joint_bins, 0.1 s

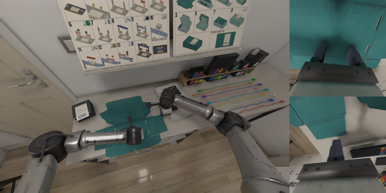R joints 53 41 -63 104 68 -100 -32, 485 -211 70, -10 0 -100, 99 -6 -10, 0. L joints 68 19 -101 113 47 -83 97, 408 0 20, 27 -2 -96, -6 -100 0, 60. Torso joints 390. Base. Head -14 54. Camera 232 -18 670, 57 -14 -81, -24 -97 0

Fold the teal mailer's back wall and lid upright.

122 134 127 145 123 129 139 0 130 130 133 122 144 129 117 163 128 128 128 128 128 128
